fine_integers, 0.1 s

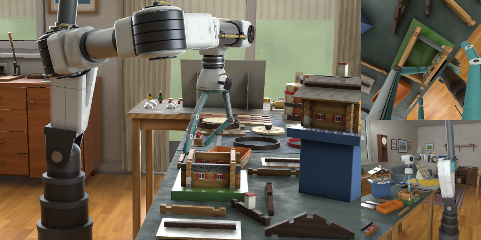R 435 -139 117, 0 0 -100, -100 4 0, 160, tips 0 17 189, 105 61 188, -105 60 189. Base. Camera 432 -1606 425, -5 99 -16, 100 6 1
43455,-13904,11731,-21800,22604,-55,15982,0,1723,18869,10460,6076,18837,-10463,6024,18860,0,0,0

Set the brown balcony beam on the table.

43441,-13816,10920,-21801,22605,-55,16011,0,1730,18870,10469,6043,18868,-10442,5999,18878,-1,11,0
